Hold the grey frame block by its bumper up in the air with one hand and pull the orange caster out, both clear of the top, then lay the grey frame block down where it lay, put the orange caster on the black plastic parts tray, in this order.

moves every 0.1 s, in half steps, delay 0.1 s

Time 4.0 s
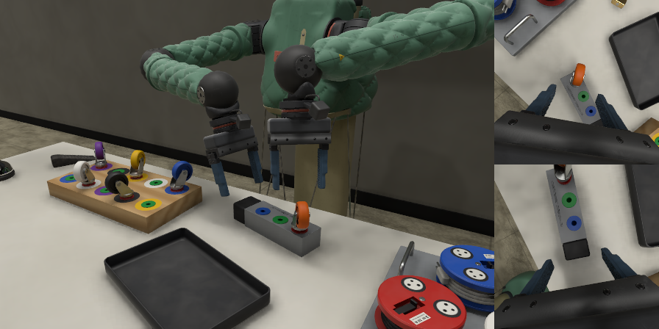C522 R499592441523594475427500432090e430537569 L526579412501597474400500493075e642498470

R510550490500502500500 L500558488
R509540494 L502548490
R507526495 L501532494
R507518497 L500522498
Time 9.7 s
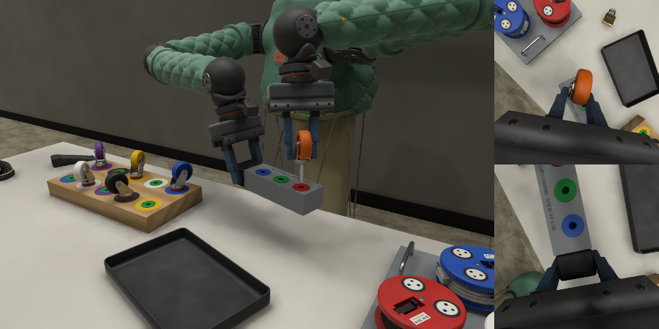C522 R502583438523594476426500432056e434533566 L526561409503596472400501493032e642492471

hold
L496470501501498504500
R502496502 L490446500504492509500
R501512504 L471450492511486517500
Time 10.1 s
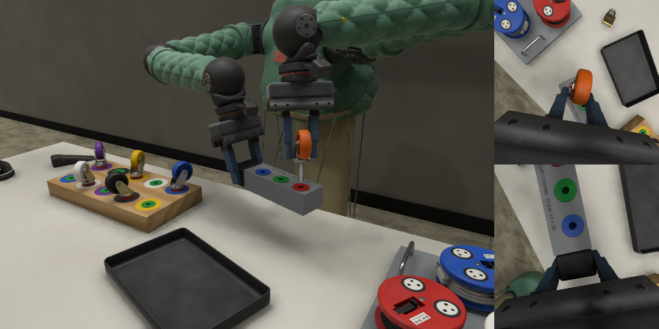C522 R502583438523594476426500432056e434533566 L525559409503596473400501493032e642492471

R499534504498500500500 L455476482514480521500
R498554502500500500500 L441500478517476524500e443510480
R500562502502500500500 L442512476519476524500e441514479
R501558504 L442516476519476524500e441520479
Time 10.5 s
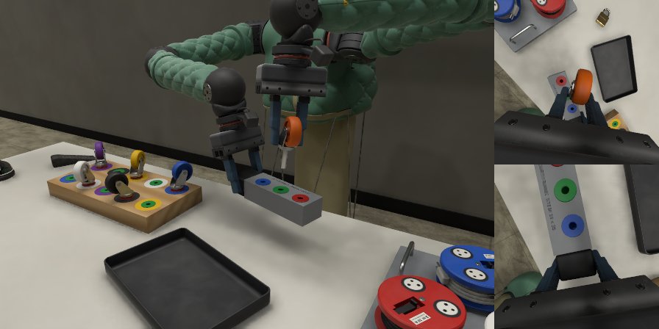C522 R502591438522595476426500432056e435536566 L517554405492598482403488479032e636491470

R501550504500500500500 L443516478519476524500e441526479
R501536504 L441514479520476523500
R501520504498500500500 L441512478522476521500
R501510504 L441516478524474521500
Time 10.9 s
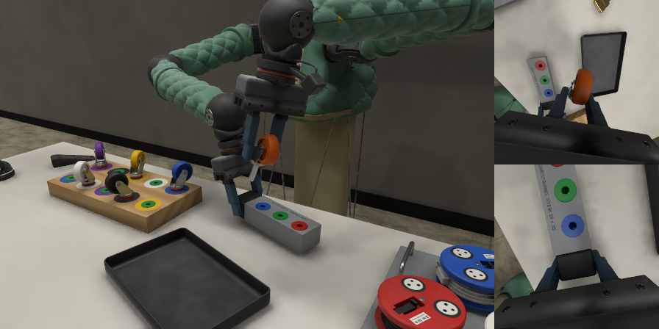C522 R502603438521595478426501432056e437542565 L505558399478597494411478460032e627495467

R502506502498500500522 L443516478522476521500
R499504504 L445522478523476519500
L445526478527476520500e428544485
L451532480527478518500e427546487
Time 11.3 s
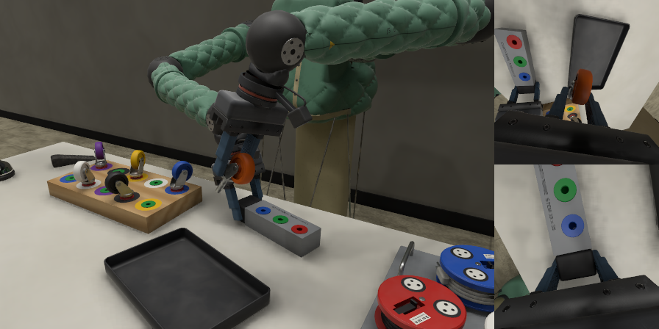C522 R502605438521595477426500433073e436543566 L491564393463592508425475438032e614503463

R501492504 L453532482527478518500
R494468509 L456536487527478516500
R487436516 L460540487529478516500
R481412523 L464544488530480514500
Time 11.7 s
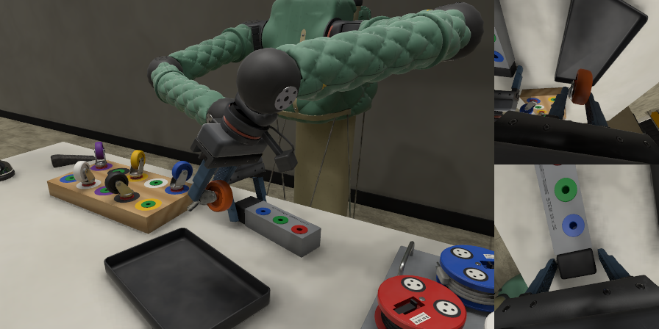C522 R501601438521595477426500432078e434540567 L481572389450584519440482422032e605512461

R478402528 L469546491530480514500
R470400535 L473546494530482512500
R460404543 L477546493528484512500
R452424551 L480542496519490508500
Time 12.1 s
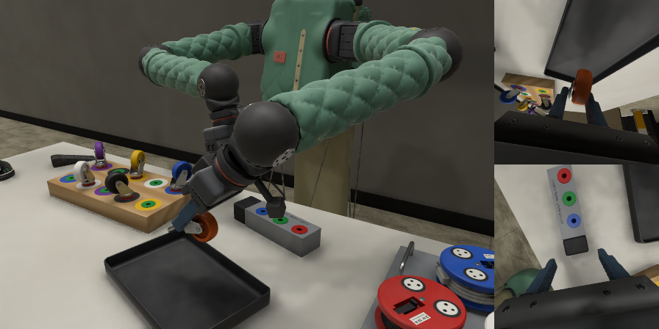C522 R497584443521595477426500432078e428532570 L475581387440575528451493413032e599521461

R447444556 L484540497509494504500
R450460553 L490520500
R460470543 L498504502500498500500
R479484524
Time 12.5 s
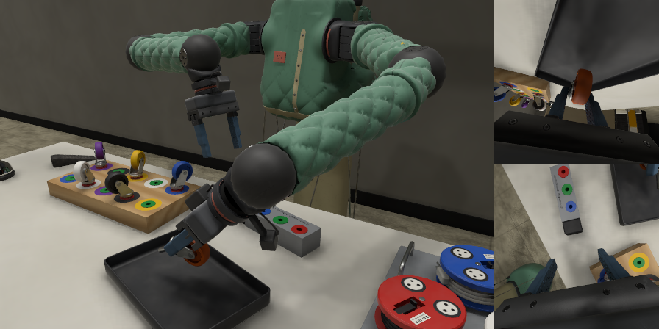C522 R487572454521595477426500432078e417526579 L472590385436570532456500410032e593529461

L503494505500500500500
hold
hold
hold
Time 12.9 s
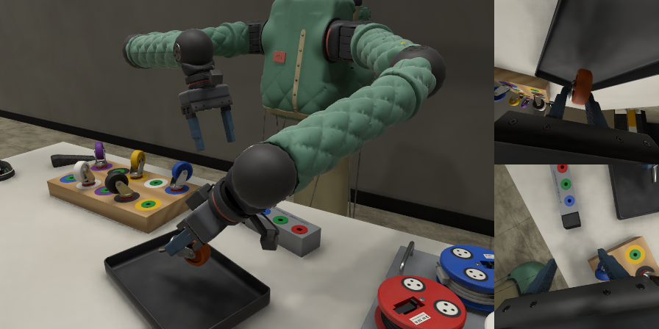C522 R484570456521595477426500432078e414526582 L472590385435569532456500410032e593529461

R499496506 L499494504
L501502504
L501520504
L502532502
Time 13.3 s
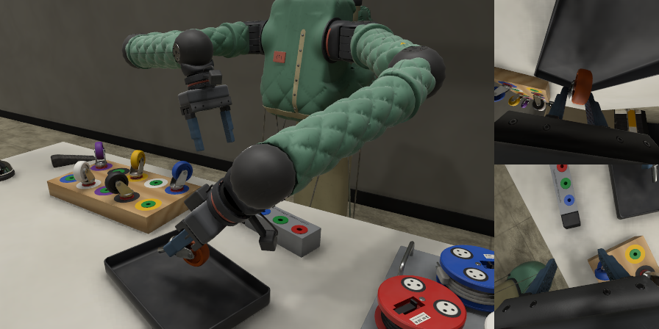C522 R484570457521595477426500432078e414526582 L472591385435570532456500410032e593530461

L500534502
L500526502
L501518504
L501508504
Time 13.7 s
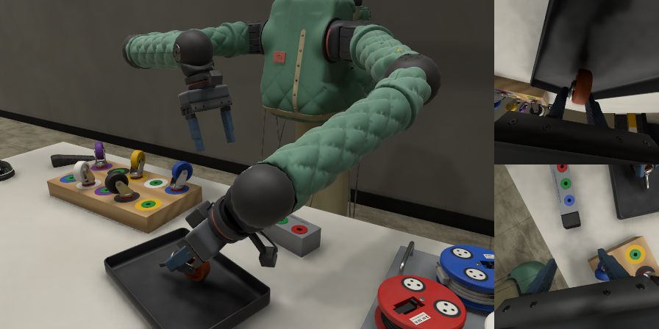C522 R484571456521595477426500432078e414526582 L471598385435569532456500410032e592534461

L501502504
L501500504
hold
hold
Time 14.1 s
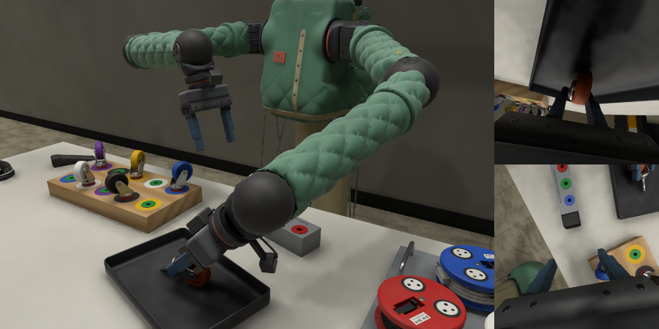C522 R484570457521595477426500432078e414526582 L472600385435569532456500410032e591535462

hold
L500496502500500500530
hold
L501496504
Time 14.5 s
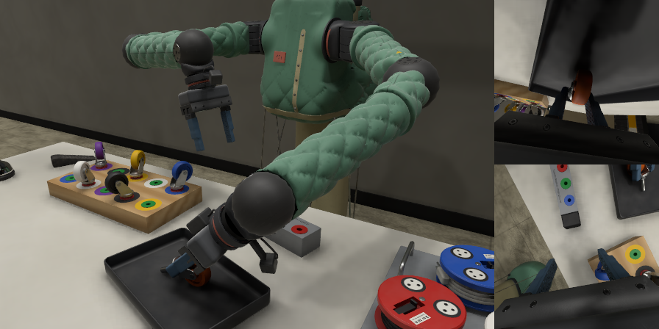C522 R484571457521595477426500432078e414526582 L472600385435569532456500410032e591535462

hold
R502496502
hold
L499490504
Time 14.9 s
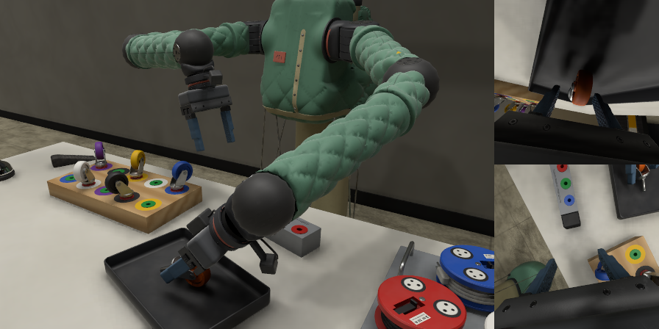C522 R484571457521595477426500432078e414526582 L472600385435569532456500410062e591535462

L499468504
L501444504
L503424505
L504414509
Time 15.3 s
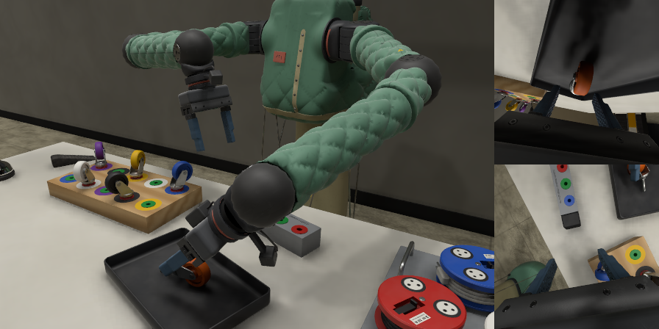C522 R484571456521595477426500432078e414526582 L472595385435569532456500410062e593533461

L508414520e500472500
L516418532e515468497
L524430542
L525444546
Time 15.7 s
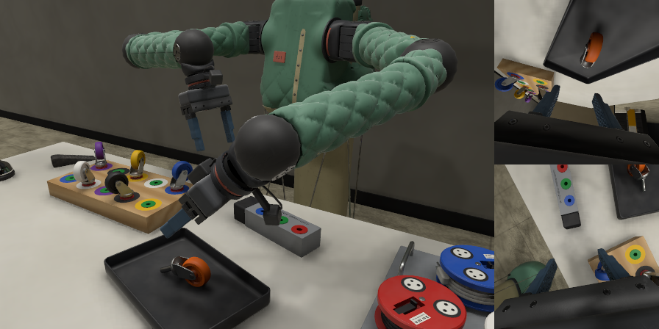C522 R484571457521595477426500432078e414526582 L474577390435570531456500410062e604522461

L524458542
L517468534
L510482520
hold
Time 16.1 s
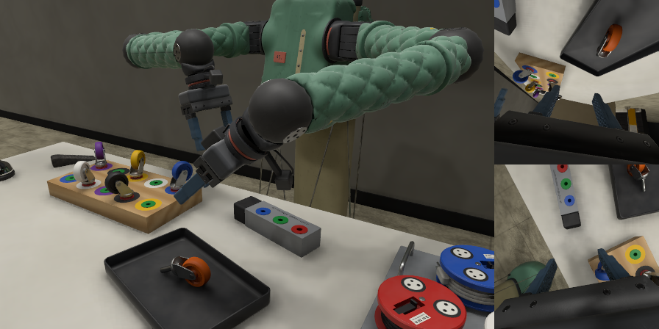C522 R484570457521595477426500432078e414526582 L478570396435570531456500410062e612520461

L501496504
R499496504
hold
hold
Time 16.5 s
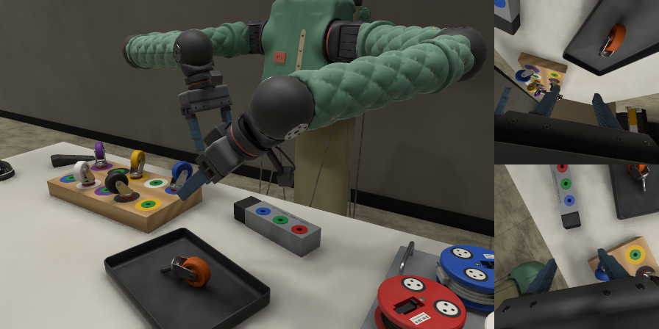C522 R484571456521595477426500432078e414526582 L479569397435569532456500410062e613520461

hold
hold
hold
hold
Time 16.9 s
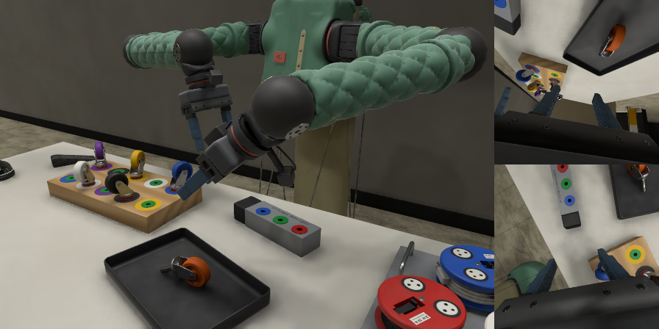C522 R484570457521595477426500432078e414526582 L479569397435569532456500410062e613520461

hold
hold
hold
hold
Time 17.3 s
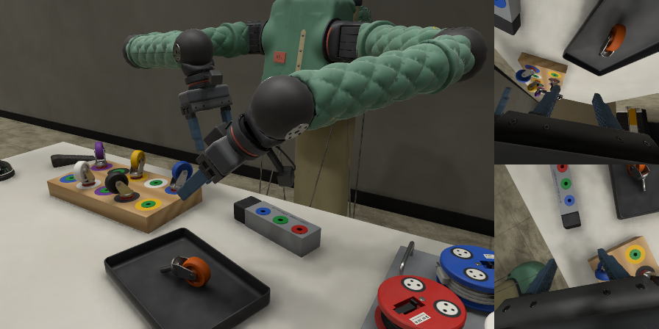C522 R484570457521595477426500432078e414526582 L479569397435569532456500410062e613520461

done
